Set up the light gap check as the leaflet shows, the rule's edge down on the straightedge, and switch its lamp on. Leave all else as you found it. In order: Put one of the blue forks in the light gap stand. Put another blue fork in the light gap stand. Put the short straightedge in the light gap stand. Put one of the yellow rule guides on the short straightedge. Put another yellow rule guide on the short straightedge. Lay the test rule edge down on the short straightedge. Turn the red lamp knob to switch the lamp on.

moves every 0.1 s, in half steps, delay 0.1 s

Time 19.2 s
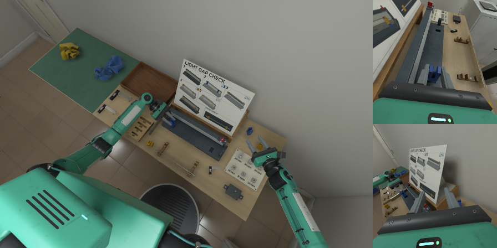C566 R568721325471529591596507529046e589668192 L464768370566559454443499418029e374730319

R527588551490508494497
R530590550486510492500
R534588550485510490496
R534590550483510489500
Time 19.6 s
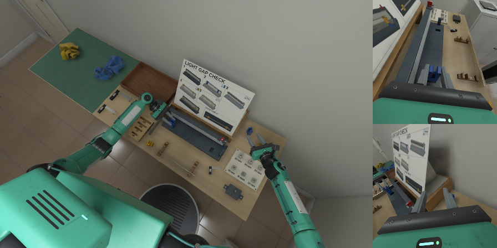C566 R574738335476536590597506524043e589676202 L464768370566559454443499418029e374730319

R533588549482510491500
R530578546484510492500
R525570540486510492497
R518558532489508496500
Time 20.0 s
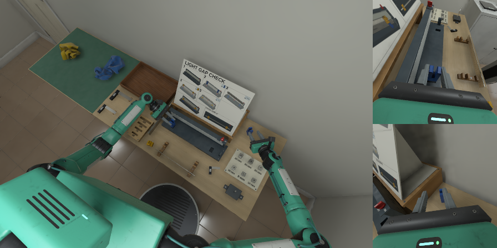C566 R581757346484548586599502517039e588681219 L464768370566559454443499418029e374730319

R510542525493504497500
R503522514
hold
hold
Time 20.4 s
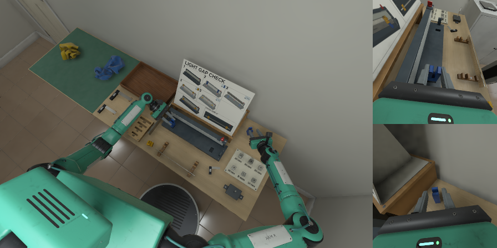C566 R584767352488553584599500514036e586684228 L464768370566559454443499417029e374730319

hold
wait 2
R496496499
R494496498
hold
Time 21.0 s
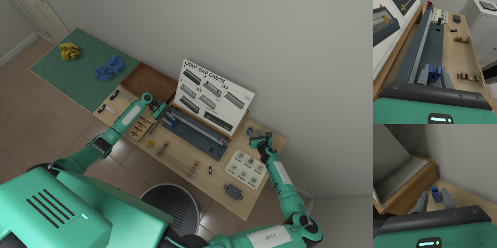C566 R584767352488553584599500514036e586684228 L464768370566559454444499417029e374730319

hold
hold
L498502499
L496508500
L496512500
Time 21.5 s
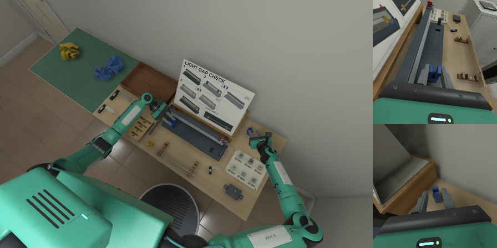C566 R584767351488553584599500514036e586684228 L464768370566559454443499418029e374730319

L496512499
L498510499
L498512499
L498512499
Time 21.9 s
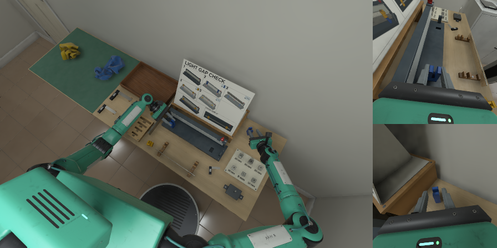C566 R584767351488553584599500514036e586684228 L464771370566559454443499418029e374731318

L499512497
L498510499
L498510499
hold
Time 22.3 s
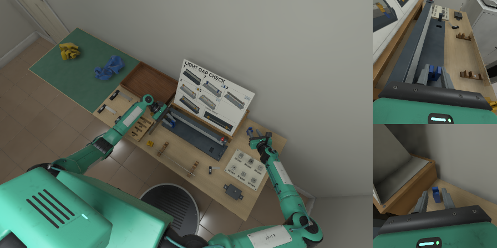C566 R584767351488553584599500514036e586684228 L464774370566559454443499418029e375731318

hold
hold
R496512509
R495528519
